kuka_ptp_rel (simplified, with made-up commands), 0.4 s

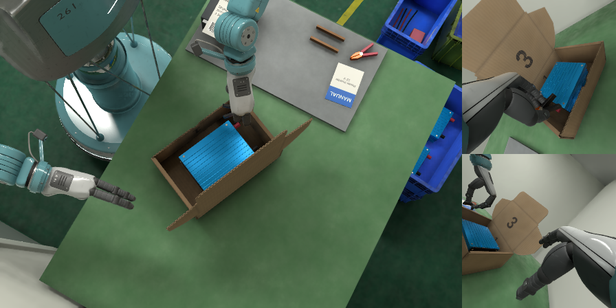R joints -19 43 8 135 41 -32 3, 423 -259 193, 53 22 -82, 75 33 57, 96, tips 15 -12 123, 21 105 124, 4 106 126. L joints 91 35 -109 106 49 -44 54, 490 76 133, 0 0 -100, -80 60 0, 14, tips 15 -30 124, 21 -59 125, 4 -60 125. Torso joints 354. Base. Camera 729 -216 1408, -14 16 -98, 75 66 0

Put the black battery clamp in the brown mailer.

R: PTP_REL {A1 0.07, A2 0.03, A3 0.11, A4 0.16, A5 0.01, A6 -0.19, A7 0.11}
L: PTP_REL {A1 -3.37, A2 -18.99, A3 4.23, A4 -13.51, A5 -2.56, A6 -10.55, A7 12.86}
L: GRIP(0.0)
SET_torso({t1 -1.0})
